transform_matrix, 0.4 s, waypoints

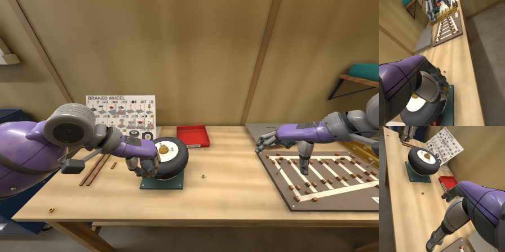R 412 -269 1071, 1 0 -100, 71 71 1, 96, tips 15 -12 123, 23 106 124, 6 106 125, -10 40 66. L 395 122 1030, 0 0 -100, -41 91 0, 5, tips 17 -36 124, 25 -57 126, 7 -54 125, -10 -42 58. Base. Head 0 34. Camera 159 -4 1360, 83 0 -56, 0 -100 0
right matrix: -0.709 0.705 0.008 0.412 0.705 0.709 0.002 -0.269 -0.004 0.007 -1.000 1.071; gripper: 0.096; thumb: 0.015 -0.012 0.123; index: 0.023 0.106 0.124; middle: 0.006 0.106 0.125; ring: -0.010 0.040 0.066
left matrix: -0.911 -0.413 0.001 0.395 -0.413 0.911 0.003 0.122 -0.002 0.003 -1.000 1.030; gripper: 0.005; thumb: 0.017 -0.036 0.124; index: 0.025 -0.057 0.126; middle: 0.007 -0.054 0.125; ring: -0.010 -0.042 0.058
base: 0.000 0.000 0.000
head: 0.001 0.600

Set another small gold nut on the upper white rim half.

right matrix: -0.709 0.705 0.003 0.416 0.705 0.709 -0.001 -0.266 -0.003 0.001 -1.000 1.070; index: 0.023 0.106 0.125; middle: 0.007 0.107 0.125
left matrix: -0.911 -0.413 -0.004 0.399 -0.413 0.911 0.000 0.125 0.004 0.001 -1.000 1.028; gripper: 0.000; thumb: 0.016 -0.042 0.122; index: 0.023 -0.052 0.124; middle: 0.007 -0.051 0.124; ring: -0.010 -0.042 0.057
base: 0.064 0.041 -0.001
